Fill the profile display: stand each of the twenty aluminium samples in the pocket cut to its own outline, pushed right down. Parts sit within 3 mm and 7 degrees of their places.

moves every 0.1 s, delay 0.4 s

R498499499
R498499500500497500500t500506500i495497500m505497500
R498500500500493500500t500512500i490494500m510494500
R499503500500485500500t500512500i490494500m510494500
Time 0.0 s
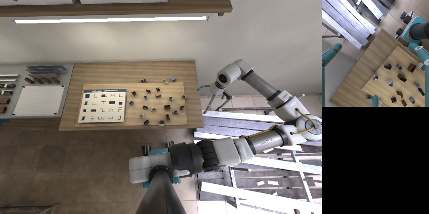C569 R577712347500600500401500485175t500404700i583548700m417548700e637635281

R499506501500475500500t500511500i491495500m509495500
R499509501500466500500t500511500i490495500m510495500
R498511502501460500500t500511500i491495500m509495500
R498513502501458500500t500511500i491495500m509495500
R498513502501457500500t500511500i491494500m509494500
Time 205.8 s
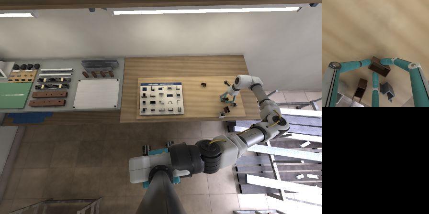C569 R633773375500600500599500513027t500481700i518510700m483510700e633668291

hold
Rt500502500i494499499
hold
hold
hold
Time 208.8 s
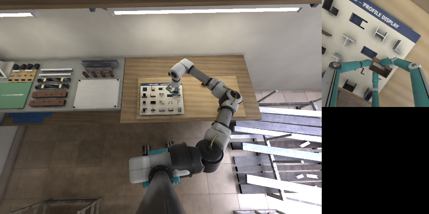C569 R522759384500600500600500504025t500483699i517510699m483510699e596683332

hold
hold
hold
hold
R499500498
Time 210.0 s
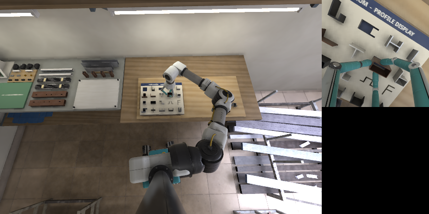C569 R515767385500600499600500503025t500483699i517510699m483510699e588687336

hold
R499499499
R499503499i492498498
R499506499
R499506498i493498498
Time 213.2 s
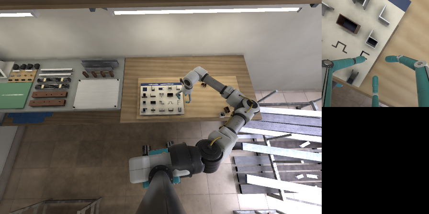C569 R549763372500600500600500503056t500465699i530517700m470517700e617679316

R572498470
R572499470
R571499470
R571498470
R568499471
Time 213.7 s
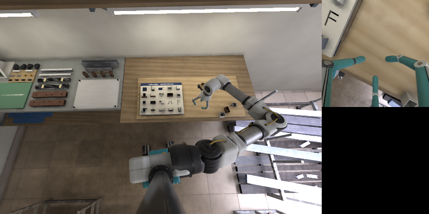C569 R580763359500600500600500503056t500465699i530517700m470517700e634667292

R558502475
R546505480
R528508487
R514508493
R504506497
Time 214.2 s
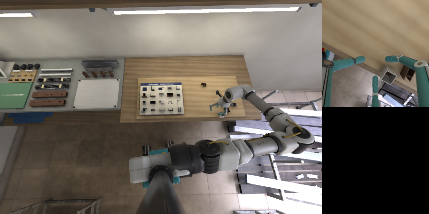C569 R611763347500600500600500502056t500465699i530517700m470517700e640651272

hold
hold
hold
hold
hold
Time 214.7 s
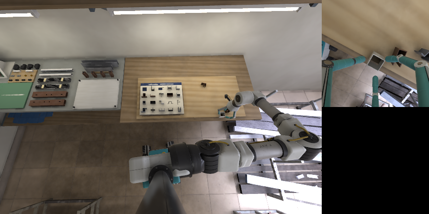C569 R623766342500600500600500502056t500465699i530517700m470517700e640646268

hold
R498498499
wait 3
R499502499
R498506499
R498512499
R499514499
R499512499
R499509499
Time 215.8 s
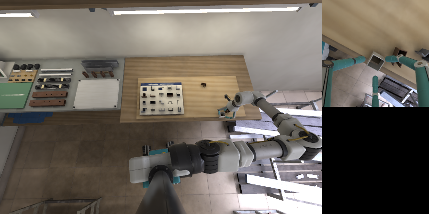C569 R623767342500600500600500502056t500465699i530517700m470517700e640647268

hold
hold
hold
Rt500503500i498499500m503498500
Rt500508500i493496500m508496500
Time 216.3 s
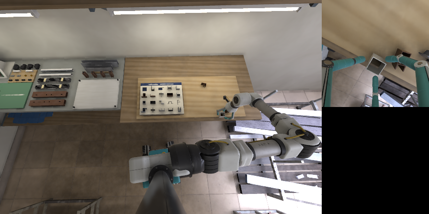C569 R623772342500600500600500502056t500465699i530517700m470517700e640649270

Rt500512500i490494500m511494500
Rt500502500i499499500m501499500
Rt500502499i495498498m505497498
Ri494498498
Rt500505499i492496498m508496498
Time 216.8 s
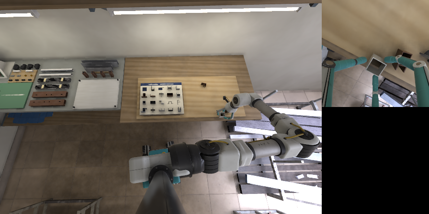C569 R623773342500600500600500502045t500471700i525515700m475514700e640649270

Ri493497499
hold
hold
R498490499
R495479501i492497498
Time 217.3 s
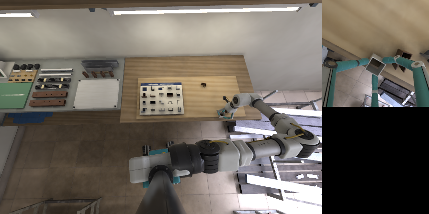C569 R623773342500600500600500502039t500476699i524512699m477512699e640649270

R485466505e501496493
R471460509
R454466516
R441478520
R432490524
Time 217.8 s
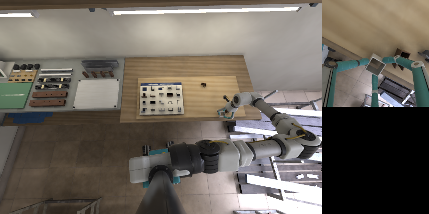C569 R622769342500600500600500502039t500476699i524513699m477512699e640648269

R428496525
R427498526
R427498526
R427498525
R427498525e473531553
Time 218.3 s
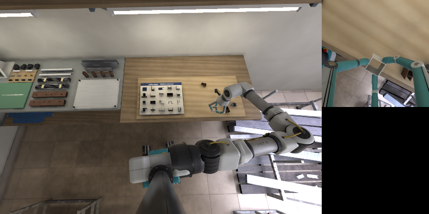C569 R601759350500600500600500502039t500476699i524512699m477512699e640652275

R427498525
R427499526
R427499525i492498499m508498499
R427499525501499500500
R428498525
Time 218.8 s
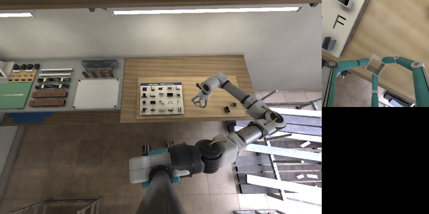C569 R570758361500600500600500502039t500476699i524512699m477512699e631669296

R428498525
R428499525
R427499525
R427499525
R427498525
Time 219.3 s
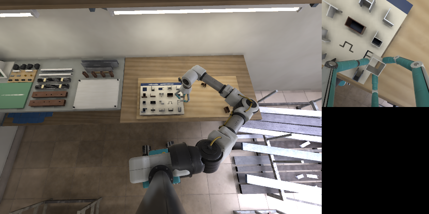C569 R539759373500600500600500503039t500476699i524513700m477512700e613680319

R428498525
R428498525
R428499525
R428499525
R428499524
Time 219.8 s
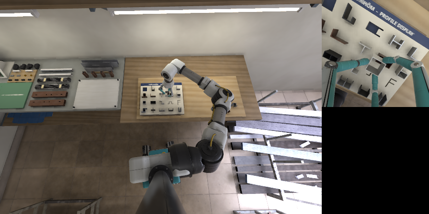C569 R508759384500600499600500503039t500476699i524513700m477512700e587686337

R431500524
R441507519501499500500
R454515515
R472520509
R486519504
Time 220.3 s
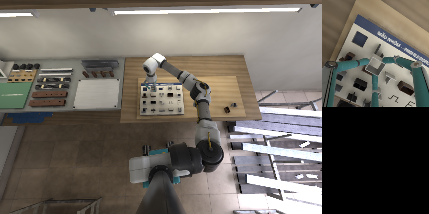C569 R478759395500600499600500503039t500476699i524513700m477512700e556685346

R496512501
R499505499
Rt500501500i492498498m508498498
hold
hold
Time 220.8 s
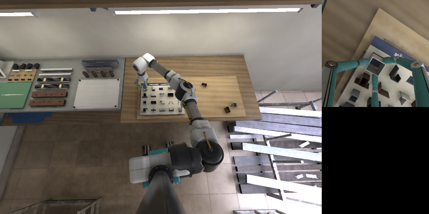C569 R464766400501600499600499504039t500476699i524513700m477512700e534683346

hold
hold
R500499498
hold
hold
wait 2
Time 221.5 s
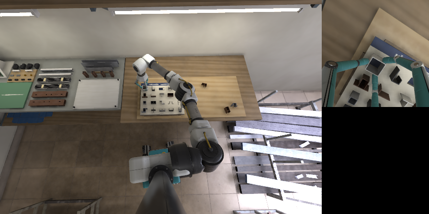C569 R463766401500600500600500504039t500476699i524513700m477512700e534684346

R499501499
R499503499
R499504498
R499503498
hold
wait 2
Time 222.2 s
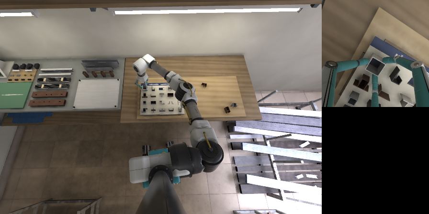C569 R463767401500600500600500504039t500476699i524513700m477512700e534684346

R500502499
R500506499
R500506499
R499504499i494499499m506498499
Rt500501500i498500500m502499500
Rt500499500i501500500m499500500
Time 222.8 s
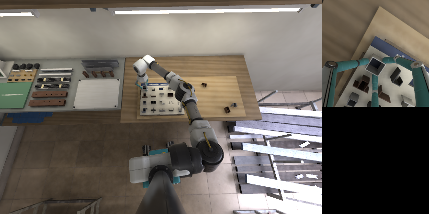C569 R463768400500600500600500504039t500476699i524513700m477512700e533685346

Rt500498500i501501500m499501500
Rt500497500i502501500m499501500
Rt500497500m498502500
R500499498t500494500i504503500m495503500
Rt500494500m495504499
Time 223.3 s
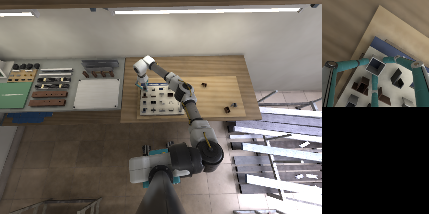C569 R463770401500600500600500504041t500475699i525513700m476512700e533686346

Rt500495500
hold
R499499499
hold
Rm501500500
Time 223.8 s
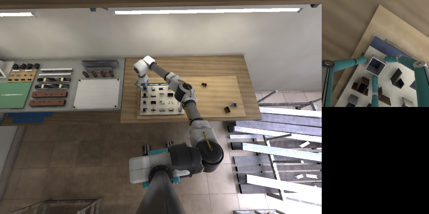C569 R463771400500600500600500504054t500467699i529516700m470516699e533686345

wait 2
R499490498
R501482498
R507477497500502500500
R517479494500504500500t500502500i497498499m502499500
R534485490500508500500t500504500i495497499m504498500
R549492486500511500500
R563497482499514500500t500504500i496498500m504498500
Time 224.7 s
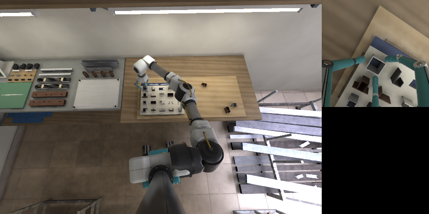C569 R463768400500600500600500504056t500466699i529517700m470517699e534685346

R569498480499515500500t500504500m504498500
R572499479499516500500t500501500i498499500m502499500
R572499479499516500500t500504499i494497499m506497499e569507480
R572499478499516499500t500501500i499500500m501499500
R572499479499517499500t500504499i495497499m505497499
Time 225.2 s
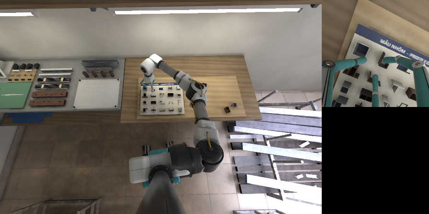C569 R479763397500600501600500492046t500470699i524514699m475515699e554685346

R572499479500517499500t500499501i503502501m498501501
R572499479500517500500t500499501
R572499479499516500500
R572498479499516500500
R572498479499516499500
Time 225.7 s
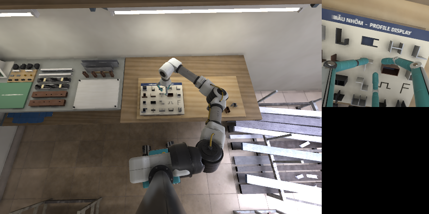C569 R510763388500600500595500468035t500475699i520511699m480512699e584687338

R571498479500516499500
R572499479500516499500
R572499479500517500500
R572498479499517500500
R572498479499516500500
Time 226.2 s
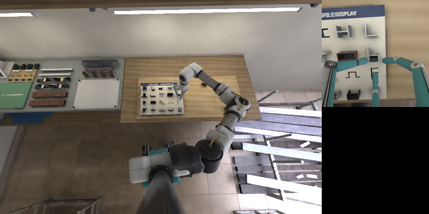C569 R541763380500600500584501446040t500474700i522513700m478513700e609684322

R572498480500516500500
R572499480500516500500
R572498479500517500500
R572498479500517499500
R572498479500516499500
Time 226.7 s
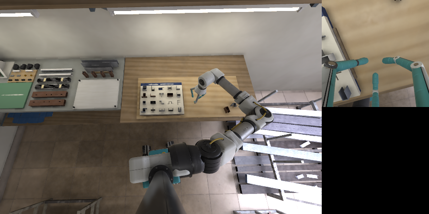C569 R572763372500600500568500427040t500474700i522513700m478513700e627675303

R572498479500516500500
R571498480500516500500
R569499480500516500500
R559502483500513499500
R546505486500511499500
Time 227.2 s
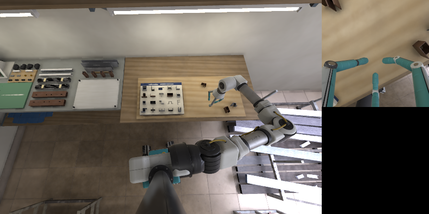C569 R604763363500600500548500412040t500474700i522513700m478513700e637662285

R528508491
R514509495
R505506497500501500500
hold
hold
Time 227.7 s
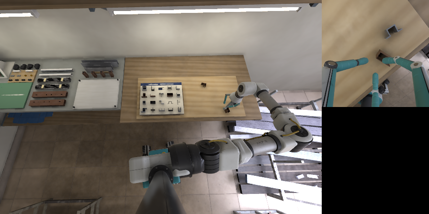C569 R631764356500600500528500404040t500474700i522513700m478513700e639653275

hold
hold
hold
R498498500
hold
hold
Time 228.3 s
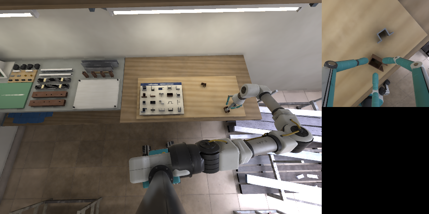C569 R635767355500600500525500403040t500474700i522513700m478513700e639653275

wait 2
R498502499
R499506499
R499511499
R499514499
R499513499
R499509499
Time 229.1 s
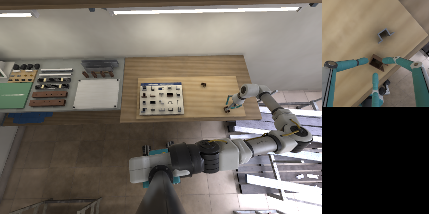C569 R635767356500600500525500403040t500474700i522513700m478513700e639653275

R499504499
hold
hold
Rt500503500i497498500m502498500
Rt500505500i496497500m504497500
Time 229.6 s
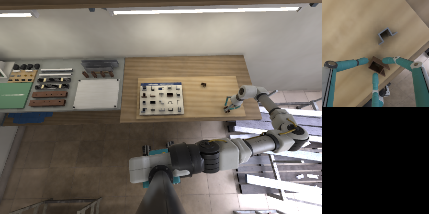C569 R635772356500600500525500403040t500474700i522513700m478513700e639656277

Rt500505500i496497500m504497500
Rt500505500i495497500m504498500
Rt500501500i499500500m501500500
Rt500504499i494497498m506497498
hold
Rt500504499
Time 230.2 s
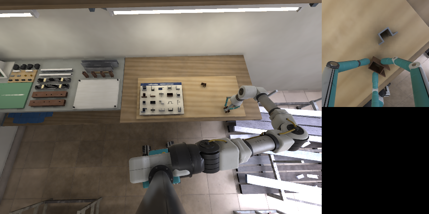C569 R635773356500600500525500403031t500478700i519511700m481510699e639656277

hold
hold
R498489499i494497499
R495479500500499500500
R484466504501496500500
R470460508500492500500
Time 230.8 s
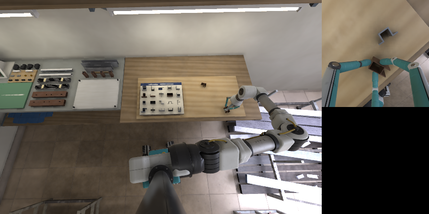C569 R635773356500600500525500403025t500482699i517509699m483509699e639656277

R452466515500487500500
R438478520499483500500
R428490523499481500500
R425495524500480500500
R423497524500479500500e484530541
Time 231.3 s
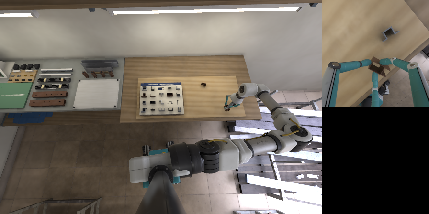C569 R631764357500600500529500404025t500482699i517509700m483509699e639653276

R423498525500479500500i494498498m506498499
R423498525500479499500
R424499524500479499500
R424499524500479500500m507498498
R424498524500479500500t500503499
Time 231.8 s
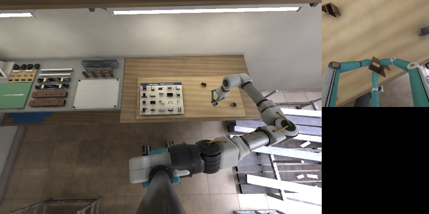C569 R602759366500600500554500416025t500482699i516509700m483509699e635664287

R423498524500479500500i493498498
R423498524500479500500
R424499524501480500500
R424499524501480500500
R424499524501479500500
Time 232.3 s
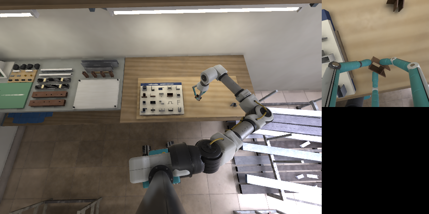C569 R569759377500600499578499437025t500482699i516509699m483509699e623676308

R423498524501479500500
R424498524501479499500
R424498523501479499500
R427499522501480500500
R433500520501482500500
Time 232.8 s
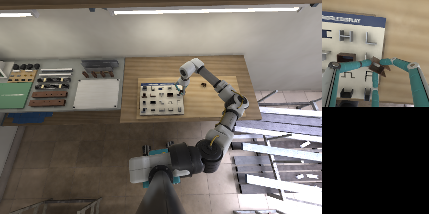C569 R537759388501600499593499464025t500482699i516509699m483509699e601684328

R448507516501486500500
R464515511501490500500
R481519505
R492518501
R498512499
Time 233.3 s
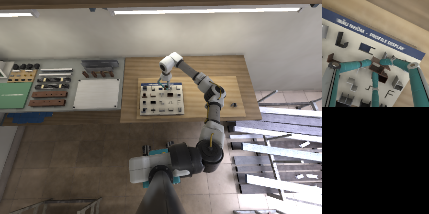C569 R506759398502600500600498494025t500482699i516509699m483509699e574685342

hold
R499501499
hold
R499499499500499500500
Rt500501500m508498498
